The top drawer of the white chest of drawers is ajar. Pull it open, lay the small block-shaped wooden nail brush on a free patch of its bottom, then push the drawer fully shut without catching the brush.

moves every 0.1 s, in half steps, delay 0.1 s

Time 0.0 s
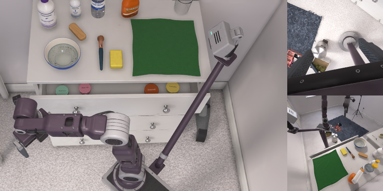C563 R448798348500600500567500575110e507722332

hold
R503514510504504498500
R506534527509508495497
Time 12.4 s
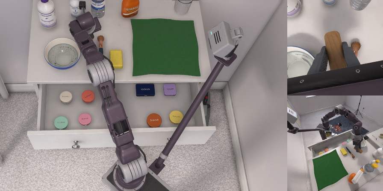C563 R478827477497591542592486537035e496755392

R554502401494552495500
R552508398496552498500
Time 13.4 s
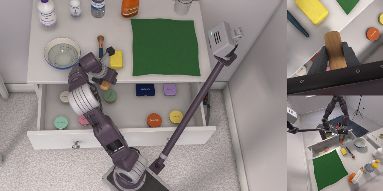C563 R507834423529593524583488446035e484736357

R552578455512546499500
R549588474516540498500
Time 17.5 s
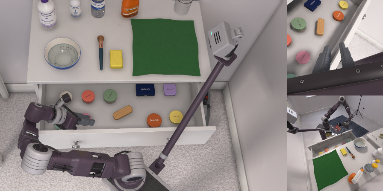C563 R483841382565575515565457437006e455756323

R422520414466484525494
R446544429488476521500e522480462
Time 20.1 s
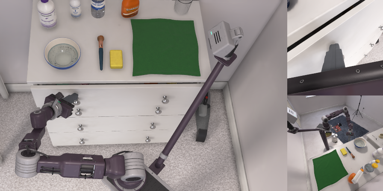C563 R468865427544561566587491451000e442790330

R499500530
R498500526
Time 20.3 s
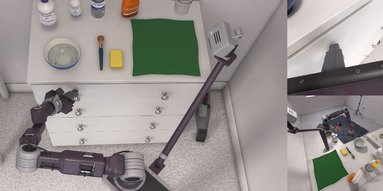C563 R468865430544561566587492451000e442790333

R498500524
R499500516
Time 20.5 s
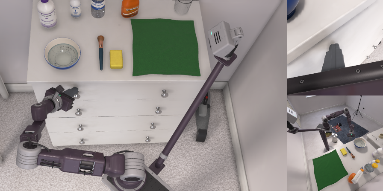C563 R468865433544561566587491451000e442790336

hold
hold
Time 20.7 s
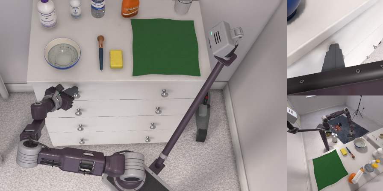C563 R468865432544561566586491451000e442790336

R501490488502498502513
R503480466502498502536
R504470440
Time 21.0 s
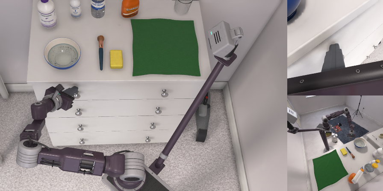C563 R468864432543561567587492451000e442790335

R503464426500500498540
R503462422500502498540e517454429
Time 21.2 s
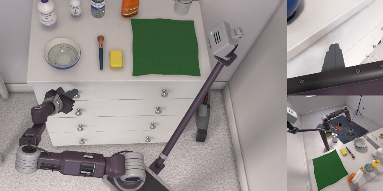C563 R468861426542561567587493451006e442787329

R505464428500502500539
R505472442
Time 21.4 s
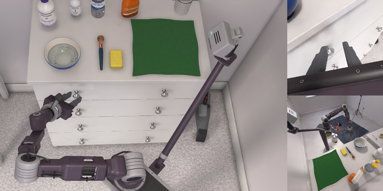C563 R469857418543561567587492451046e444782321

R504480458
R502490478
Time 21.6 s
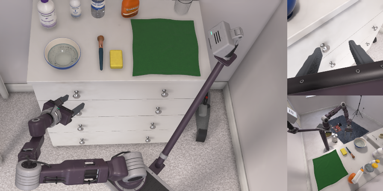C563 R469853411542561567587493451067e446778315

R501496492
hold
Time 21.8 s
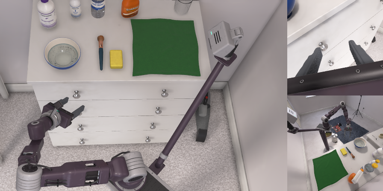C563 R469852409543561567587493451067e447777312

hold
hold
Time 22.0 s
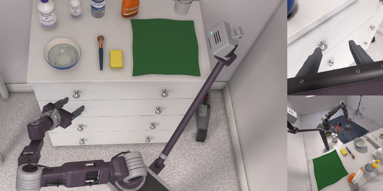C563 R469852409543561567587493451067e447777312

hold
hold
